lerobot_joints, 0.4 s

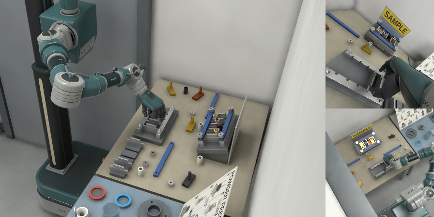R joints 98 52 -113 128 44 -68 90, 481 -116 87, 0 1 -100, 100 -1 0, 36, tips 15 12 124, 15 81 125, 6 43 74, -10 40 66, -21 39 59. Torso joints 633. Base. Camera 909 -1338 1170, -24 74 -63, 94 34 5
{"j1.pos": 97.9, "j2.pos": 52.4, "j3.pos": -113.4, "j4.pos": 128.4, "j5.pos": 44.2, "j6.pos": -68.4, "j7.pos": 89.7, "grip.pos": 37, "thumb_x.pos": 15.2, "thumb_y.pos": 11.8, "thumb_z.pos": 124.2, "index_x.pos": 14.8, "index_y.pos": 81.5, "index_z.pos": 125.4, "middle_x.pos": 6.4, "middle_y.pos": 43.4, "middle_z.pos": 74.5, "ring_x.pos": -9.8, "ring_y.pos": 40.3, "ring_z.pos": 65.8, "little_x.pos": -21.5, "little_y.pos": 39.5, "little_z.pos": 59.2, "t1.pos": 632.7, "forward.pos": 0.0, "left.pos": 0.0, "turn_left.pos": 0.0}

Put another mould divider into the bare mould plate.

{"j1.pos": 101.4, "j2.pos": 72.3, "j3.pos": -113.9, "j4.pos": 130.7, "j5.pos": 48.5, "j6.pos": -61.7, "j7.pos": 71.1, "grip.pos": 37, "thumb_x.pos": 15.4, "thumb_y.pos": 12.2, "thumb_z.pos": 124.2, "index_x.pos": 14.8, "index_y.pos": 81.3, "index_z.pos": 125.4, "middle_x.pos": 6.4, "middle_y.pos": 44.0, "middle_z.pos": 74.6, "ring_x.pos": -9.8, "ring_y.pos": 40.1, "ring_z.pos": 65.4, "little_x.pos": -21.3, "little_y.pos": 39.5, "little_z.pos": 59.2, "t1.pos": 632.5, "forward.pos": 0.0, "left.pos": -0.1, "turn_left.pos": 0.0}
